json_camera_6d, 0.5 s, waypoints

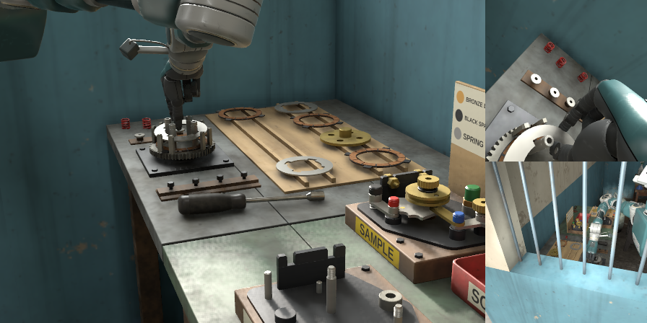R -127 -81 1311, 3 91 42, -29 -39 88, 6, tips 16 31 125, 16 59 125, 7 45 63, -10 43 56, -22 42 51. Base. Camera 411, -3 -94 -33
{"arm": {"position": [-0.127, -0.081, 1.311], "rotation": [-0.957, 0.148, -0.248, -0.287, -0.389, 0.875], "gripper": 0.006, "thumb": [0.016, 0.031, 0.125], "index": [0.016, 0.059, 0.125], "middle": [0.007, 0.045, 0.063], "ring": [-0.010, 0.043, 0.056], "little": [-0.022, 0.042, 0.051]}, "base": [0.000, 0.000, 0.000]}

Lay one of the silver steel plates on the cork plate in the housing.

{"arm": {"position": [-0.126, -0.062, 1.318], "rotation": [-0.959, 0.151, -0.242, -0.280, -0.347, 0.895], "gripper": 0.000, "thumb": [0.019, 0.051, 0.119], "index": [0.019, 0.042, 0.119], "middle": [0.007, 0.045, 0.063], "ring": [-0.010, 0.043, 0.056], "little": [-0.022, 0.042, 0.051]}, "base": [0.000, 0.000, 0.000]}
